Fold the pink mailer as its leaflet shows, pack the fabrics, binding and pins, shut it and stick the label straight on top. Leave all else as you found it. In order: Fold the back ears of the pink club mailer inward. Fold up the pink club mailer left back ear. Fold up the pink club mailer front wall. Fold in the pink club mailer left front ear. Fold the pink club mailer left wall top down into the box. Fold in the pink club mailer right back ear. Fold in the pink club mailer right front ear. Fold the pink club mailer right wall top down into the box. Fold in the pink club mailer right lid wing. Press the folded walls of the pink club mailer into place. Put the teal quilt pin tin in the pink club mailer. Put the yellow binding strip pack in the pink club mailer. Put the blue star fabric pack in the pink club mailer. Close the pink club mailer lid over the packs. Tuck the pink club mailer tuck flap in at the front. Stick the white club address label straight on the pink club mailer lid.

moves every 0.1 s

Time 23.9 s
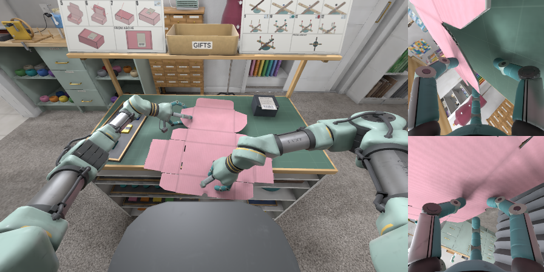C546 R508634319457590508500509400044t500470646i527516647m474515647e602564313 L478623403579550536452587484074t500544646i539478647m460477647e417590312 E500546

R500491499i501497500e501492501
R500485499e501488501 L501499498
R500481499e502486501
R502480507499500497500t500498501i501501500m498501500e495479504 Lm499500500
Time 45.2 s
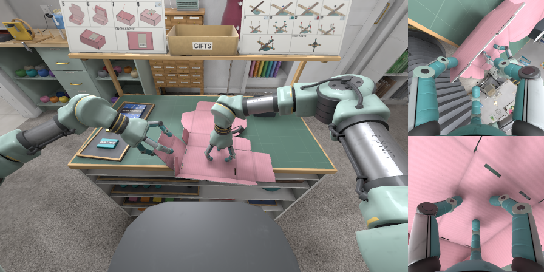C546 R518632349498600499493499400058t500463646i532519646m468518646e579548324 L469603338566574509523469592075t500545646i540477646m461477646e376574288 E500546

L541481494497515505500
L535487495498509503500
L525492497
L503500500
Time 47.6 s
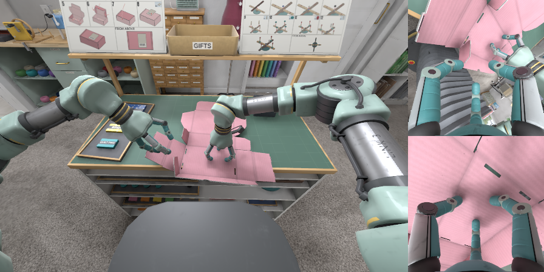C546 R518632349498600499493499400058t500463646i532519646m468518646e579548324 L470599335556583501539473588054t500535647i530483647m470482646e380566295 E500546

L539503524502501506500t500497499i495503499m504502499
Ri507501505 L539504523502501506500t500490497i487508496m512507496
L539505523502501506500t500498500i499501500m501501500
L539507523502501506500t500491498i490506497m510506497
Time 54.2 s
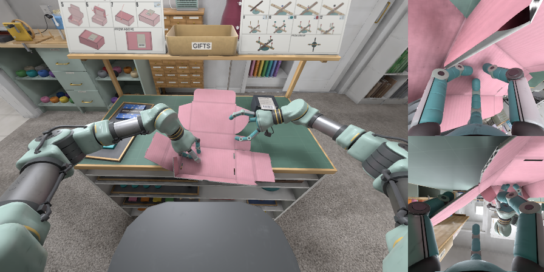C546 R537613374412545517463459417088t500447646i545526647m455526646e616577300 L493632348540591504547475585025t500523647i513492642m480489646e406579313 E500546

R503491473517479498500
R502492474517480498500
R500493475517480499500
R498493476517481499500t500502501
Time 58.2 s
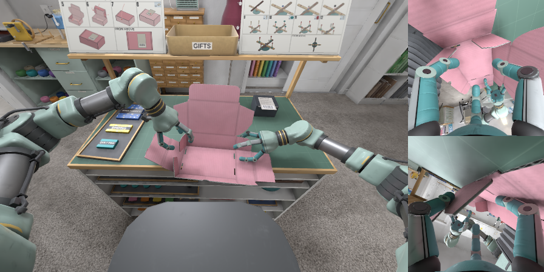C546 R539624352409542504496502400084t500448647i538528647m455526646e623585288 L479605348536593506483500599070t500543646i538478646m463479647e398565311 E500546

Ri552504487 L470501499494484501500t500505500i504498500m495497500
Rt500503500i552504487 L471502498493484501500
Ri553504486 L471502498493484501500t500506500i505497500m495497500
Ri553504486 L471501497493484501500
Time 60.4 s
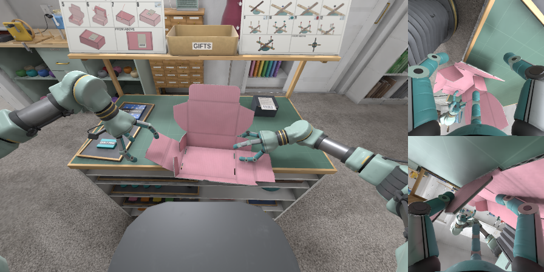C546 R539624352409542504496501400085t500447647i540526647m455526646e623585289 L442607342530595503421523557112t500564646i555468647m445468647e376564291 E500546

L478499493494483501500t500505500i505497500m495497500
L478499493493483501500t500502500i502499500m497499500
L479500493493484501500t500506500i505497500m495497500
L480502494493484500500t500503500i502499500m498499500
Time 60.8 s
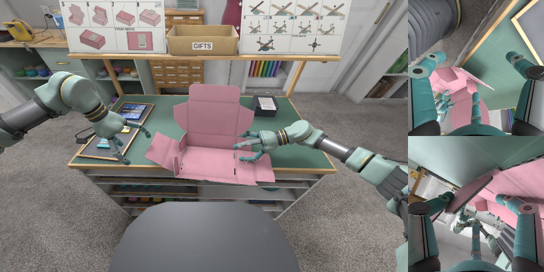C546 R539624352409542504496501400085t500447647i540526647m455526646e623585289 L434607340529596502412526539121t500569646i559466647m440466647e373564287 E500546

L483508494494485501500t500506500i505497500m495497500
L487517494495486501500i504498500
L495535495496490501500
L508547496500494500500
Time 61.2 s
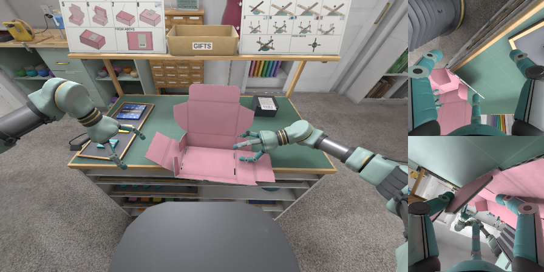C546 R539624352409542504496501400085t500447647i540526647m455526646e623585289 L430612338528596501407527523133t500575646i564463647m436463647e371566283 E500546

L536536494509496498500
L563514490518495497500
Rt500504499 L571497488518493497500
L565493488513491497500
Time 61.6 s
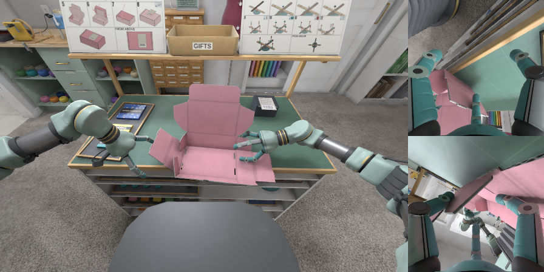C546 R539624352409542504496501400085t500447647i540526647m455526646e624585289 L445620336530594515406526521133t500575646i565463647m435463647e373574284 E500546

L551496490507490498500
Rt500504500 L543499491503489499500m500499499
L536501491502486500500
L532503490504484500500
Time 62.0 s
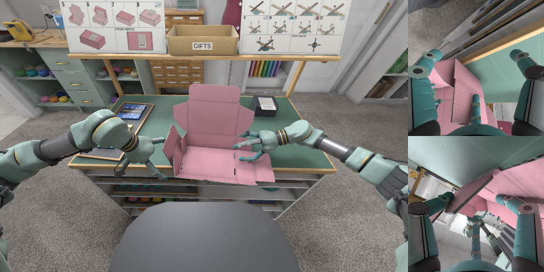C546 R539624352409542504497501400085t500448646i540526647m455526646e623585289 L460620333528593525404526511133t500575646i565463647m436463647e380579292 E500546

L526505492508483502500
L521505497512484504500
R497519498504494502500 L513502504507489504500
R496519498504488502500 L508498510500494502500
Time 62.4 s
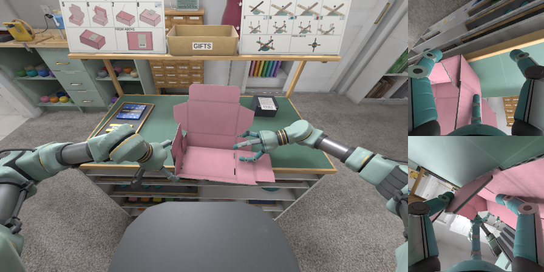C546 R539624352409542503498501400085t500447646i540526647m455526646e623585289 L467621332520590539403523496133t500575646i565463647m435464646e388582299 E500546

R495519498504483502500 L503495514494499500500m500498500
R495519498505481502500 L502495516492501499500m500497500
R495519497505480502500 L502495516493501499500
R495519497505480503500 L502496516494501499500
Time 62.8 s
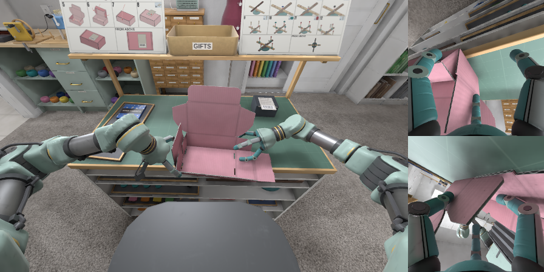C546 R538624352410541485516500401086t500447646i540527647m455526646e616585297 L468620336520593532403523493134t500575646i566463647m436463646e390580301 E500546

R495519497505480503500t500505500 L503496517495500499500
R496519498505480503500t500506501i555498484 L502497516496500499500i498500500
R497519498505485502500 L502497512
Ri555497484 Li497499500m499498500
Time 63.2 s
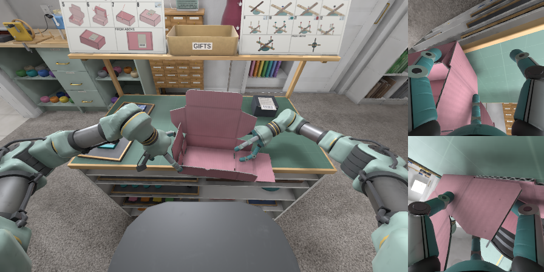C546 R537624351414540468535500406087t500448647i540531647m455526646e608583305 L468619341521594528403524492134t500575646i567463646m436463647e392580303 E500546

Ri554496484
Li495500501
Rt500504500
hold
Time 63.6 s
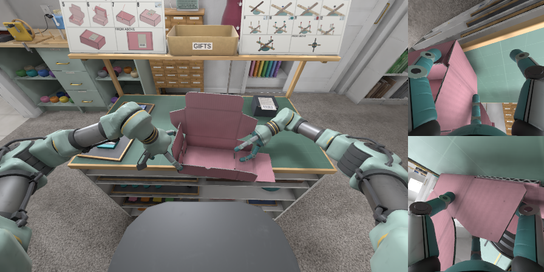C546 R536624351415540466537500407086t500449647i540531647m455526646e607583306 L469619341521594528403524492135t500575646i566462646m435462647e392579303 E500546

L503498501504503501500i495500501
L506496502511508503500
Rt500503500i554495485 L508494503514513503500i495500502
L509495504511516502500
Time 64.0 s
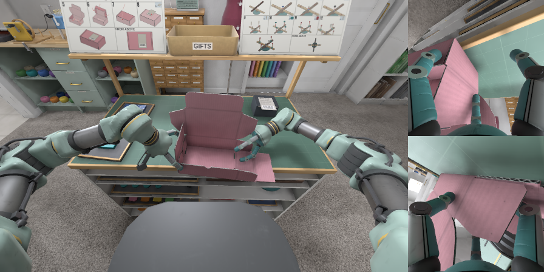C546 R537624351415540466537500407086t500449647i540531647m455526646e607583306 L470618342521592534402522501134t500575646i565462646m435462647e392579303 E500546

Rt500503499 L509498506504516501500
L509501506498515501500i495501501
L509503506494513501500
Rt500502500 L510505505492509501500m500494499
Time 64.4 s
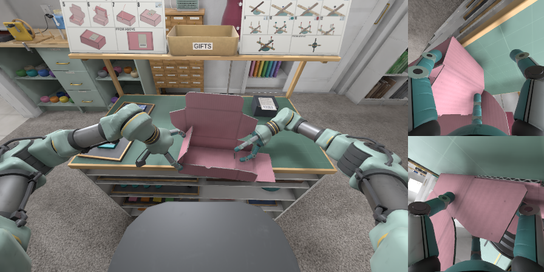C546 R537624351415541466537500407087t500448646i540531647m455526646e607583306 L472617343526591532404521517132t500575646i564462647m436467647e392579304 E500546

L509506505491506501500m500493499
L509506504490503502500m500492499e511495511
L507505503490501502500m500492499
L506505502490500502500i496500501
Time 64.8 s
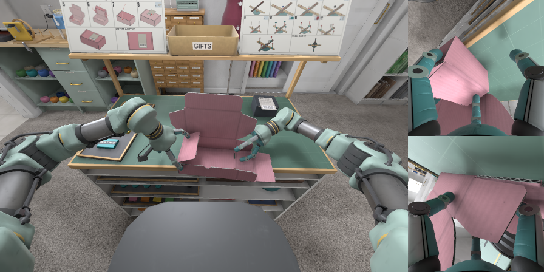C546 R537624351415541466537500407087t500448646i540531647m455526646e607583306 L474619344526594522405522520134t500575647i565464647m434462646e395577306 E500546

L505504501492500502500
L504503501i496499501m502498500
L503502501497500501500m502499500
Lm502500500
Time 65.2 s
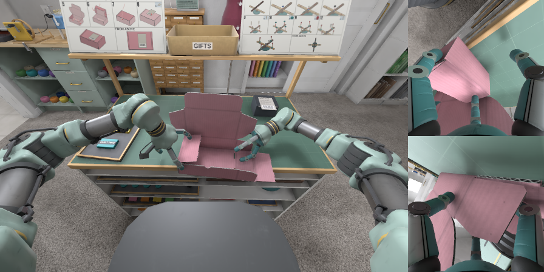C546 R536624351415541466537500407087t500448646i540531647m455526646e607582306 L475619344525595516404522519135t500575646i565464647m434459646e397576308 E500546

L502502500m502500501
Li495498501m502501501
hold
Lm503502501
Rt500502501 L501502500499501501500t500501500i497498500m501502501
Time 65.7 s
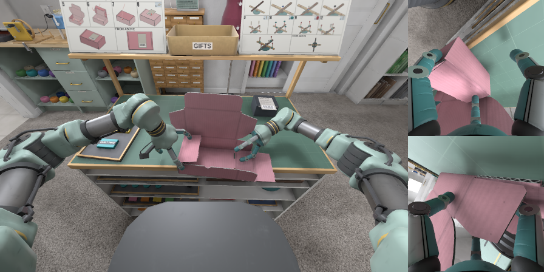C546 R536624351415541466537500407087t500448646i540531647m455526646e607583306 L475620344526595516404522519135t500575646i565463647m434460646e397577308 E500546

L497503498500505500500
L494504495501511500500t500503500i499497501m500501502
Rt500503500 L490505493502515500500t500502500
L489505493503518500500i501499501m503501502
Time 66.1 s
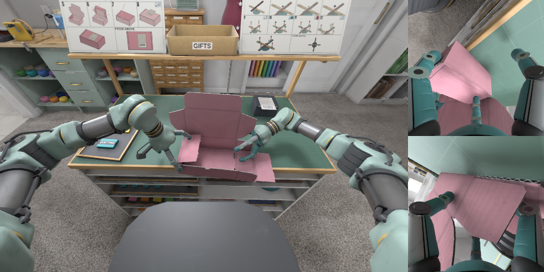C546 R536624351415541466537500407087t500447647i540531647m455526646e607583306 L473620343528595516407522528140t500577646i564459647m429460646e394577306 E500546

Ri553495485 L489505499504523500500i501501500
L490504507505528501500i502502499m507502502
L491504513505531502500i502502499m508502502
L493503515505531503500t500497500i500502499m508502502
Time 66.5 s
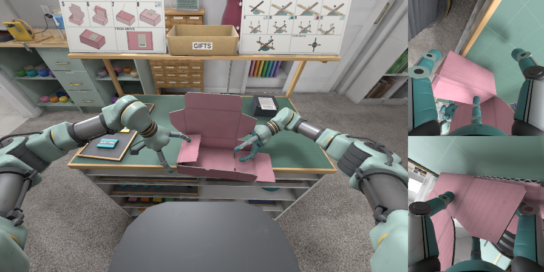C546 R536624351415541466537500407087t500447647i540531647m455526646e607583306 L470621345532594514418520554140t500578646i566461647m429461646e391576303 E500546

L497503512504524502500t500496501i497503501m507502503
Rt500503499 L501503508502516500500t500489503i487508504m516507505
L504503504501509499500t500479503i473516503m531516505
L505503502500506499500t500476502i469518502m536518504
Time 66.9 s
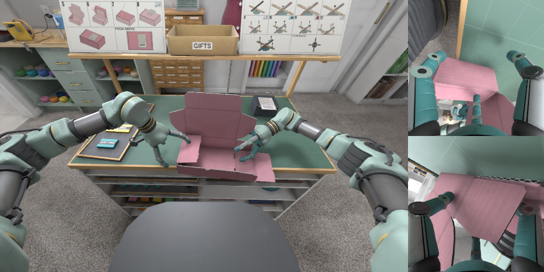C546 R536624351415541466537500407087t500447646i540531647m455526646e607583306 L469621348535593511432517572118t500566649i554469650m436465648e391574304 E500546

L504503502500505499500t500472499i464521495m544523498
L503504501499505499500t500479497i474515493m539521494
Rt500504500 L502505501499505499500t500518497i525485497m492494495
L502507501499504500500t500522498i531482500m489492495
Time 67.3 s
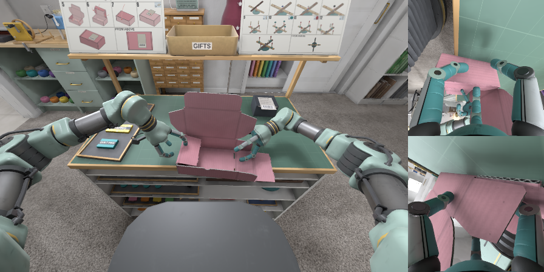C546 R536624351415541466538500407087t500447646i540531647m455526646e606583306 L471620349539592510438518576066t500543648i525485647m456476649e391575304 E500546

L502506501500504500500t500521499i530483500m484488495
Ri554495485 L505503502500504499500t500501499i507496498m496496497
R501518498 L506501502500505499500t500500499i503499499m497497498
L506501502500505498500t500497500i498501500m504502501
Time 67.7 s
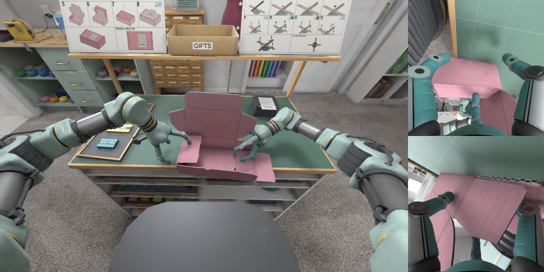C546 R536624351415541466537500407087t500447646i540531647m455526646e607582306 L472622349540591508441519579109t500561647i552470647m443467644e392576304 E500546

Rt500505501 L506500502501505498500m505503502
L505500502501505498500t500496500i496502500m509505502
L505500502501505498500t500493500i490505500m514508502
L505500502501505498500t500483499i478512498m526515500
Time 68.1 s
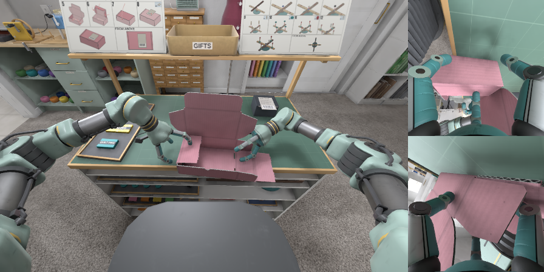C546 R536624350415541466537500407087t500448647i540531647m455526646e607582306 L473621350543590507447519582100t500557647i548472647m447470646e392576304 E500546

Rt500504500 L505501502501504498500t500473497i467519493m538521494
L505501502501504498500t500471494i466520489m540522489
L504502502500504499500t500508501i513493502m495497501
L504502501500505499500t500511503i517490505m492495502
